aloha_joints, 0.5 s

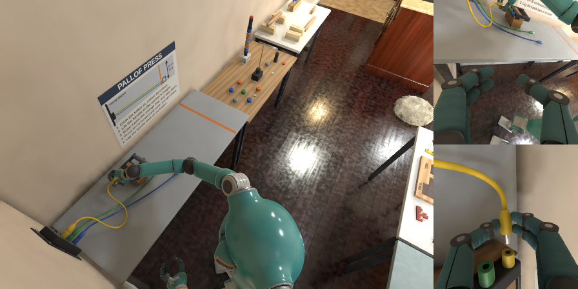R joints 39 54 -11 68 33 -58 47, 630 -578 79, 61 -32 -72, 50 -54 67, 14, tips 0 -16 144, 12 15 146, -12 15 146. L joints 31 20 -20 125 -118 78 -91, 375 -36 163, 18 -84 -52, -88 -37 30, 40, tips 0 29 145, 12 -28 146, -12 -28 146. Torso joints 480. Base. Camera 281 214 1405, -19 -55 -81, -96 26 4
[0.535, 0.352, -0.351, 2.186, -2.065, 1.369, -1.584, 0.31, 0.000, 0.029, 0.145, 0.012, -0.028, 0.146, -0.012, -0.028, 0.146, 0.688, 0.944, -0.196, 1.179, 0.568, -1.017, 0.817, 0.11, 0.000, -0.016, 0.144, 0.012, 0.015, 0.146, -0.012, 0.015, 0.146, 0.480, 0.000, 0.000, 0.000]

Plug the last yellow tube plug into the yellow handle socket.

[0.534, 0.352, -0.351, 2.186, -2.065, 1.369, -1.584, 0.32, 0.000, 0.029, 0.146, 0.012, -0.028, 0.146, -0.012, -0.028, 0.146, 0.647, 0.967, -0.167, 1.208, 0.600, -1.005, 0.810, 0.00, 0.000, 0.015, 0.126, 0.012, -0.013, 0.133, -0.012, -0.010, 0.134, 0.480, 0.000, 0.000, 0.000]
